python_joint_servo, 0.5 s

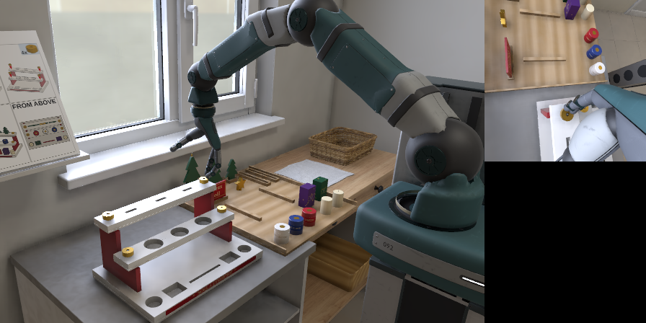R joints 92 49 72 60 135, 48 -635 1030, 41 -43 -80, -54 59 -60, 96, tips 15 -12 123, 23 104 125, 10 109 125. Torso joints 740. Base. Camera 763 198 1439, -70 -63 -35, -68 73 3
arm.servo_j([1.609, 0.862, 1.252, 1.040, 2.353])
arm.gripper.move(0.096)
arm.move_thumb(0.015, -0.012, 0.123)
arm.move_index(0.023, 0.104, 0.125)
arm.move_middle(0.010, 0.109, 0.125)
torso.move(0.740)
base.move(0.000, 0.000, 0.000)

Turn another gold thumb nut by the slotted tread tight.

arm.servo_j([1.600, 0.867, 1.270, 1.000, 2.380])
arm.move_thumb(0.015, -0.012, 0.124)
arm.move_index(0.023, 0.107, 0.124)
arm.move_middle(-0.001, 0.102, 0.127)
base.move(0.000, 0.000, 0.001)
